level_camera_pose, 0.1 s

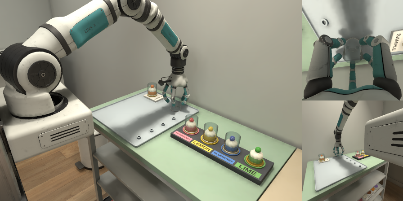R 130 525 1040, 0 100 0, 36 0 93, 66, tips 0 -41 147, 39 -12 146, 24 33 147, -24 33 146, -39 -13 147. Base. Camera 581, 0 45 89, 100 0 0
R532631510500600500536500593066t500500500i500500500m500500500r500500500l500500500 B500500500

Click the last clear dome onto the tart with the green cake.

R532631510500600500536500593056t500506500i496501500m497496500r503496500l505502500
